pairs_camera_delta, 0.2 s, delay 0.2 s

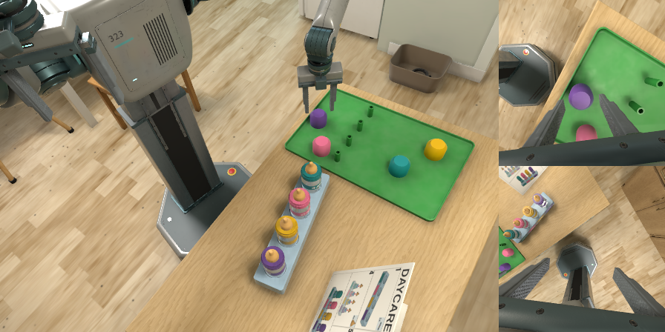R -310 -114 682, 15 55 82, -98 22 3, 128. L 229 -193 1210, 15 55 82, 99 -8 -12, 69. Base. Camera 998, -14 -55 -82

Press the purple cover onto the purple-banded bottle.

R: position x=+0 y=+0 z=+0 | L: position x=+2 y=+11 z=+15 | base forward=+0 left=+0 turn_left=+0.0
